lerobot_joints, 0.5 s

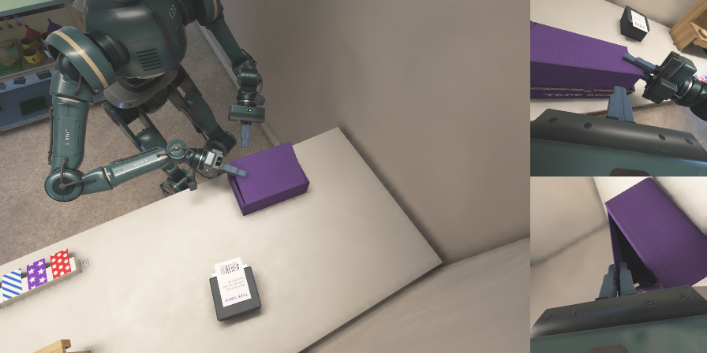R joints 40 51 -73 121 -22 -43 5, 506 -105 114, 89 40 -23, -30 12 -95, 7. L joints 23 15 -34 120 37 -73 11, 449 -22 135, 46 -68 -57, -70 -68 23, 0. Torso joints 319. Base. Camera 803 -434 915, -26 40 -88, 79 61 4
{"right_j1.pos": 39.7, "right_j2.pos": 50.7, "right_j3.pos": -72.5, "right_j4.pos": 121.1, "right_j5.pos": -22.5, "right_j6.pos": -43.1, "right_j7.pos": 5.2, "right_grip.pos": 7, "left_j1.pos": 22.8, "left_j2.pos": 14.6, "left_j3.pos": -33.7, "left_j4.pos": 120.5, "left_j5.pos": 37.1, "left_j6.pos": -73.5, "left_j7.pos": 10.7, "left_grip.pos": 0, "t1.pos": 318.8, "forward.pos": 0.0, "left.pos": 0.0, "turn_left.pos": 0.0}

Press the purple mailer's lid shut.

{"right_j1.pos": 39.4, "right_j2.pos": 50.7, "right_j3.pos": -72.6, "right_j4.pos": 121.0, "right_j5.pos": -22.9, "right_j6.pos": -43.0, "right_j7.pos": 5.3, "right_grip.pos": 6, "left_j1.pos": 40.4, "left_j2.pos": 6.8, "left_j3.pos": -36.8, "left_j4.pos": 108.1, "left_j5.pos": 32.2, "left_j6.pos": -94.2, "left_j7.pos": 20.0, "left_grip.pos": 0, "t1.pos": 318.7, "forward.pos": 0.2, "left.pos": 0.1, "turn_left.pos": 0.0}
